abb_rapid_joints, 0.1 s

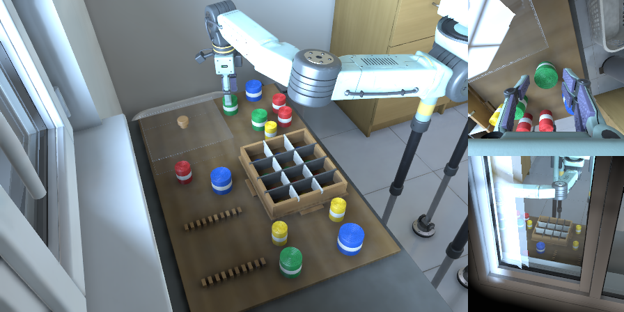R joints 0 101 92 85 78 89 -60, 647 -391 82, 0 0 -100, -42 -91 0, 60. Torso joints 617. Base. Camera 950 540 781, -22 -68 -70, -93 37 -7
MoveAbsJ [0.1,101.4,91.8,84.8,78.4,89.3,-59.8], vmax, fine, tool0;
g_MoveTo 60.1;
Set_torso [617.4];
Set_base [0.0,0.0,0.0];

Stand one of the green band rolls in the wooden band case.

MoveAbsJ [0.1,100.5,92.6,85.2,79.2,88.3,-60.0], vmax, fine, tool0;
Set_base [-0.2,0.0,0.0];
